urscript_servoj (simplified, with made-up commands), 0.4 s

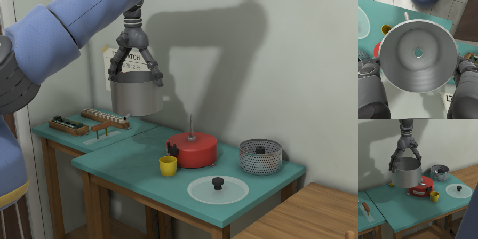R joints 125 24 -117 106 -71 27 80, 730 -72 284, 0 0 -100, 1 100 0, 152, tips 0 -98 172, 15 98 173, -15 99 173. Torso joints 652. Camera -559 -1104 684, 79 53 -32, 55 -84 -3
servoj([2.1794, 0.4270, -2.0355, 1.8575, -1.2311, 0.4700, 1.3940])
rq_move(0)
set_thumb([0.000, -0.098, 0.172])
set_index([0.015, 0.098, 0.173])
set_middle([-0.015, 0.099, 0.173])
set_torso([0.652])

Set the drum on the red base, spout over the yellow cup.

servoj([2.2291, 0.5126, -2.1158, 1.7993, -1.2631, 0.5073, 1.4611])
set_thumb([0.000, -0.076, 0.180])
set_index([0.015, 0.080, 0.180])
set_middle([-0.015, 0.080, 0.180])
